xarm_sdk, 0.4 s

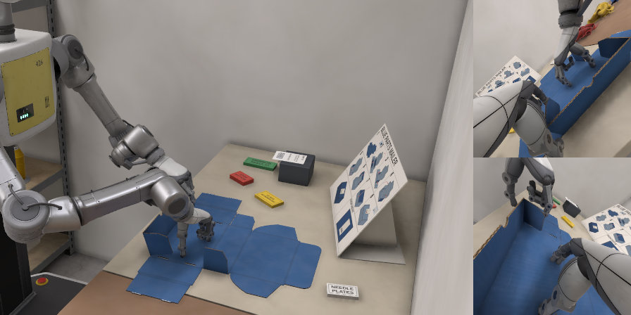R 669 -69 798, 2 1 -100, 34 94 1, 85, tips 10 1 134, 26 100 135, 6 105 135, -11 44 71. L 569 75 836, 22 7 -97, -96 18 -21, 43, tips 12 -10 131, 16 -92 132, 7 -47 80, -11 -44 72. Base. Camera 1142 -1299 1696, -25 87 -43, 95 30 5
right.set_servo_cartesian([669.3, -68.9, 797.8, 179.4, 0.8, 160.3])
right.set_gripper_position(698)
right.move_thumb(10.5, 1.0, 134.1)
right.move_index(25.7, 100.1, 135.1)
right.move_middle(6.4, 104.7, 135.2)
right.move_ring(-10.6, 43.5, 71.2)
left.set_servo_cartesian([568.7, 74.5, 835.6, -168.0, 6.3, -99.5])
left.set_gripper_position(353)
left.move_thumb(12.3, -10.2, 130.7)
left.move_index(16.1, -91.6, 132.4)
left.move_middle(6.8, -47.2, 80.1)
left.move_ring(-10.7, -43.5, 71.6)
base.move(0.0, 0.0, 0.0)

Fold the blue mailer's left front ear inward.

right.set_servo_cartesian([667.5, -72.1, 779.7, 180.1, 0.0, 160.6])
right.set_gripper_position(451)
right.move_thumb(11.5, 26.1, 133.3)
right.move_index(24.7, 87.6, 136.3)
right.move_middle(6.4, 92.7, 135.0)
right.move_ring(-10.6, 43.5, 68.2)
left.set_servo_cartesian([571.3, 69.6, 834.8, -168.8, 6.5, -98.6])
left.set_gripper_position(238)
left.move_thumb(14.6, -20.7, 122.0)
left.move_index(16.0, -80.6, 123.3)
left.move_middle(6.8, -47.2, 80.2)
left.move_ring(-10.7, -43.7, 72.0)
